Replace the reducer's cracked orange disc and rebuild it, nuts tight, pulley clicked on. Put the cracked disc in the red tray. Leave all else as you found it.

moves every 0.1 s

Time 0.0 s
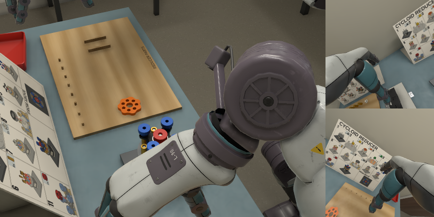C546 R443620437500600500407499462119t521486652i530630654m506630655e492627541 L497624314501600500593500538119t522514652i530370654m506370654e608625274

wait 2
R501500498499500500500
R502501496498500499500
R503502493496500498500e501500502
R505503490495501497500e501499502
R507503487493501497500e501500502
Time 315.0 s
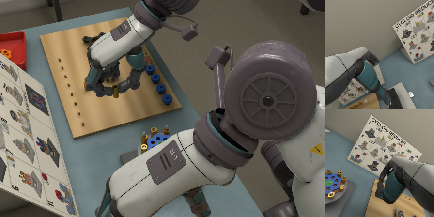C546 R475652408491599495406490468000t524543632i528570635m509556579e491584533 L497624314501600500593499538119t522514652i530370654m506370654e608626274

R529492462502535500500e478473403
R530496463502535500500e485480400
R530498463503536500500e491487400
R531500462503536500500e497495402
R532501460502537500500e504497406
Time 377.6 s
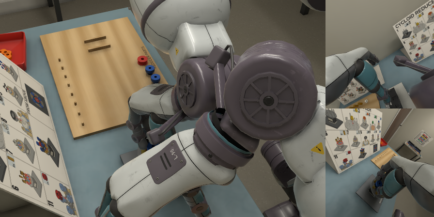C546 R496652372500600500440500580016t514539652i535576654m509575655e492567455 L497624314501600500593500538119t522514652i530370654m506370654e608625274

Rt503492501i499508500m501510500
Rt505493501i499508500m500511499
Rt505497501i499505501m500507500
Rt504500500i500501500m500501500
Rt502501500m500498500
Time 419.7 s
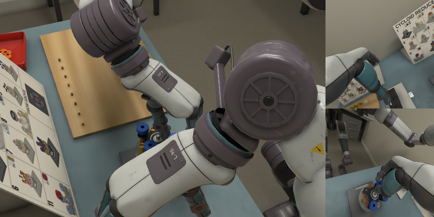C546 R506651377500600500583500444014t522540653i534574655m509574655e479600497 L497624314501600500593500538119t522514652i530370654m506370654e608625274

R501500501499547500500t500511497i499493498m500495498
R501499500499544500500e511472537
R501499500498540500500e513465529
R501499500498536500500
R501499500499533500500
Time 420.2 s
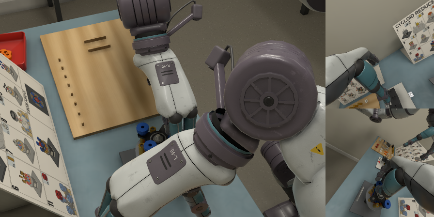C546 R506651377500600499525499403014t521540653i534573655m509574655e484584513 L497624314501600500593500538119t522514652i530370654m506370654e608626274

R501499500499532500500
R501499500499531501500
R501499499500530501500e503488498
R501500499500530501500e495509495
R501500499500534501500e489523491
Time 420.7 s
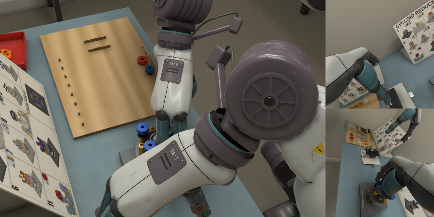C546 R506651377500600499470499405014t520540653i534573655m509575655e487575514 L497624314501600500593500538119t522514652i530370654m506370654e608626274

R501499499500539501500e487527480
R501499499500543501500
R501499499500546501500
R501499498501548501500
R501499498502549501500e501481439
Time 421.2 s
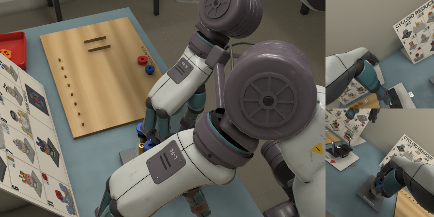C546 R506651377500600498415499448014t520540653i534573655m509575655e483580497 L497624314501600500593499538119t522514652i530370654m506370654e608626274

R501499498502549501500t503511497i498494498e506476437
R501499498502549501500e510475439
R501499499502538502500
R501499499502519502500
R500499500502506501500
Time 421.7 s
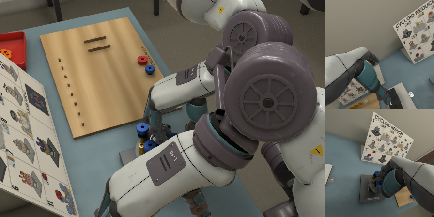C546 R506651377499600499401499515014t520540653i534573655m509575655e486572474 L497624314501600500593499538119t522514652i530370654m506370654e608626274

R500499500
R501499499501500500500
Rt501506499i499497499m500497499
Rt499500500i500499500m500499500
Rt500499500i500501500m500501500
hold
Rt500499500i500501500m500501500
Rm500501500
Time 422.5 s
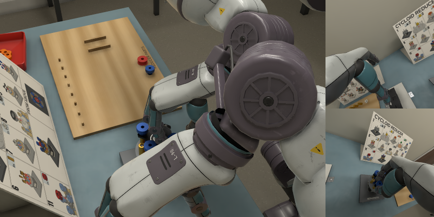C546 R506651377499600501401499515018t521538653i534576655m509577655e486572473 L497624314501600500593500538119t522514652i530370654m506370654e608626274

Rt500495500i500505499m500505499
Rt500494500i499509499m500508499
Rm500507499
Rt501498500i500504500m500503500
Rm500499500
Ri501499500
hold
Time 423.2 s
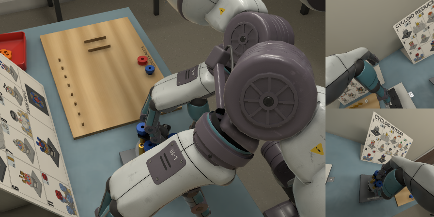C546 R506650377499600500401499515030t521533653i534583654m509583654e486572473 L497624314501600500593500538119t522514652i530370654m506370654e608626274

R499499500
R499498501500500504500
R499497501501500511500
R500496501502500516500e510483479
R502496500503500518500e513481472
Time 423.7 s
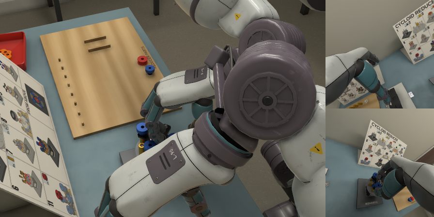C546 R505649377483599502403483515030t521533653i534583654m509583654e489568469 L497624314501600500593499538119t522514652i530370654m506370654e608626274

R498497495503497515500
R490499487501493508500
R482500487500490502500
R477501494500489500500
R478501504500488500500t500504499e495499531
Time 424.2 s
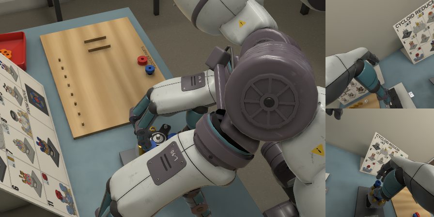C546 R498648372473596501404473501033t524530654i534583654m509583654e490565466 L497624314501600500593500538119t522514652i530370654m506370654e608626274

R484501514499488500500t498505499e496497538
R495500520499488500500
R506500522499488500500t495501500
R516501515500488500500t495498500
R522501504500488500500t497496501
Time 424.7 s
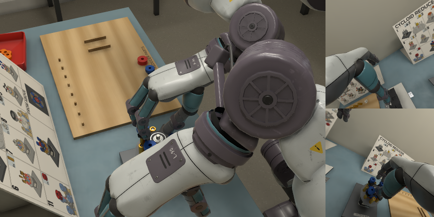C546 R499648380473596494406472480026t520536652i534583654m509583654e489564483 L497624315501600500593500538119t522514652i530370654m506370654e608626274

R521501492500488500500t499496501e501498501
R515501482500488499500t501495501e498505497
R506501477500488499500t504495501e493518497
R494501476500488500500t507498501e490522504
R484501482499489500500t507502500
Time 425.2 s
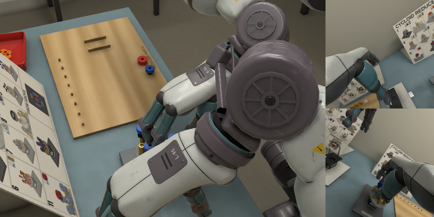C546 R504648371474596489413472460036t521527654i534583654m509583654e487569483 L497624314501600500593500538119t522514652i530370654m506370654e608626274

R477501492499489499500t505505500
R478501504499488499500t502506499
R483500516499488500500t499506499
R494500521499488500500t495503499e501507546
R506501522499488500500t493499500e503505541
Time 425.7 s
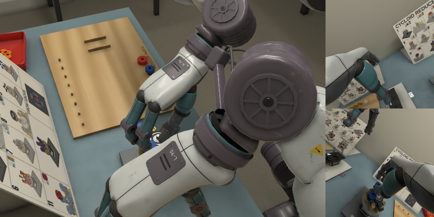C546 R497648375477596484422472443023t525540652i534583654m509583654e485574500 L497624314501600500593500538119t522514652i530370654m506370654e608626274

R516502515499488500500t494495501e503504529
R523501505500488499500t496492502e502503514
R523501493500488499500t499490502e500501502
R518501482500488499500t502490502e498501493
R507502477500488499500t506493502e498502491
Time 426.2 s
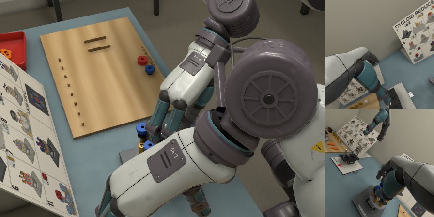C546 R506648375481596480435472429033t515530653i534583654m509583654e486574506 L497624315501600500593500538119t522514652i530370654m506370654e608626274

R494502476500489499500t507499501
R484501483499489500500t505503500
R478500493499488500500t502505499
R479500506499488500500t499506499
R484500516499488499500t494505499e506506537
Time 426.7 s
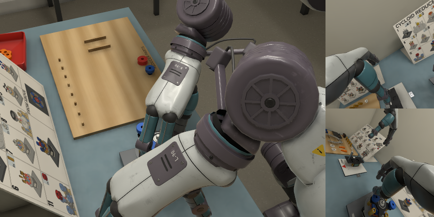C546 R500648368486596476453472416026t529537653i534583654m509583654e486577510 L497624314501600500593500538119t522514652i530370654m506370654e608626274

R493502522499488499500t492499500e509502537
R505502522499488499500t492494501
R516501516500488500500t495490502
R524500506500488500500t499488502
R524501494500488499500t502490502
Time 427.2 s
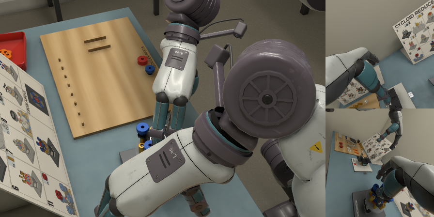C546 R506648376491596473472472408032t515531653i534583654m509583654e489577523 L497624315501600500593500538119t522514652i530370654m506370654e608626274

R518502483500489499500t505494501e498491483
R506502478500489499500t506500501e497491480
R495501478500488499500t504503500e496499482
R485500484500488499500t501506500e496505491
R479500494500488499500t499505499e498506501
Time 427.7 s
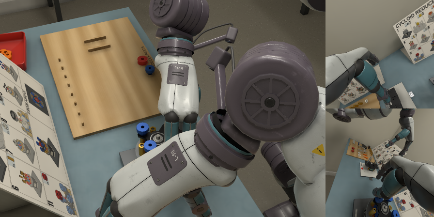C546 R507649366498596473491473404032t527531654i534583654m509583654e488575515 L497624314501600500593500538119t522514652i530370654m506370654e608626274

R479500505499489500500t495505499e501506511
R483500515499489500500t493500499e501514522
R494500521499488499500t494496500e500524527
R507501523499487499500t496492501e500526526
R517501517500488499500t499490502e499522517
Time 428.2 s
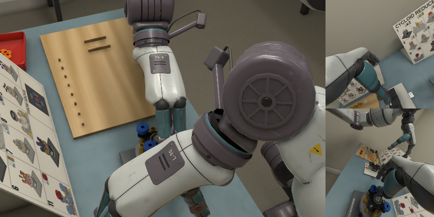C546 R503648373503596471510471405022t517540651i534583654m509583654e488582524 L496624314501600500593499538119t522514652i530370654m506370654e608625274

R524502507500488499500t503488503e497517505
R525503495500488499500t506490503
R519506484501488499500t509493502
R508507478501488499500t511497501
R496506477500488498500t507504500
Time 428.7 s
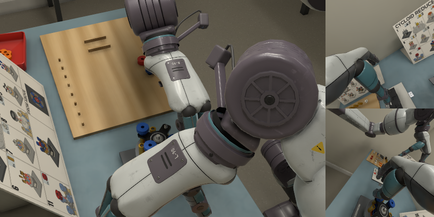C546 R513649369508596474532473409036t525526654i534583654m509583654e484590519 L497624314501600500593500538119t522514652i530370654m506370654e608626274

R485502484499489499500t501505500
R479501496499489499500t498504500
R480501507499488499500t495502500e497526501
R484502517499488499500t494498500
R493501523500488500500t493493501
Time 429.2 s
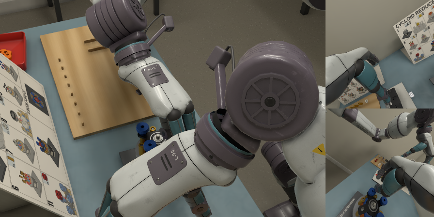C546 R506649370515596475549471418016t525547651i534583654m509583654e481604515 L497624314501600500593500538119t522514652i530370654m506370654e608625274

R504501525500488500500t494486502
R512501521501488500500t496479504
R520503512501488500500t500474505e498507495
R520501500501488500500t503472505e496502486
R515500489501488499500t503476503e494502475
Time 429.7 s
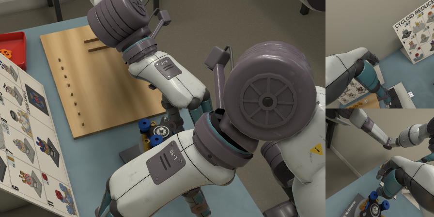C546 R514648375519596478566471430030t515532653i534583654m509583654e481609515 L497624314501600500593500538119t522514652i530370654m506370654e608626274

R506502483501488499500t507480502
R495503482501489499500t507489501
R485502487501489499500t504495501
R479501497500488500500t500509500
R482499501500491500500t498514499
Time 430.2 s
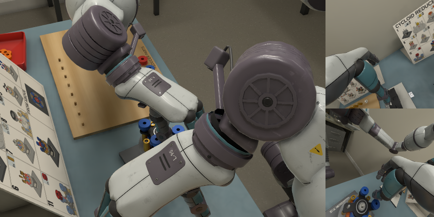C546 R510649369523596483578471444042t524520655i534583654m509583654e478613500 L497624314501600500593499538119t522514652i530370654m506370654e608625274

R489496500500496500500t497512498
R496493499t498507499e499493494
R500490500t500503499e500490500
R500492509503500505500t500501500
R497497522508500512500
